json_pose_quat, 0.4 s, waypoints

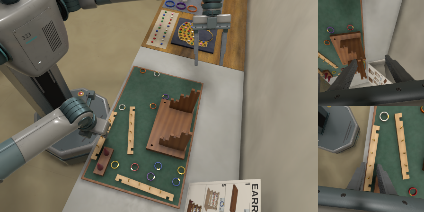R 512 -187 71, -4 20 -98, 98 20 0, 34. L 782 193 281, 34 -45 -82, 92 34 20, 82. Base. Camera 826 -407 828, -19 50 -84, 89 45 7
{"right": {"position": [0.512, -0.187, 0.071], "rotation": [0.079, -0.629, -0.771, -0.067], "gripper": 0.034}, "left": {"position": [0.782, 0.193, 0.281], "rotation": [0.286, 0.569, 0.766, -0.084], "gripper": 0.082}, "base": [0.000, 0.000, 0.000]}

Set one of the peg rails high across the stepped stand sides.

{"right": {"position": [0.512, -0.186, 0.029]}, "left": {"rotation": [0.287, 0.569, 0.766, -0.084]}, "base": [0.000, 0.000, 0.001]}
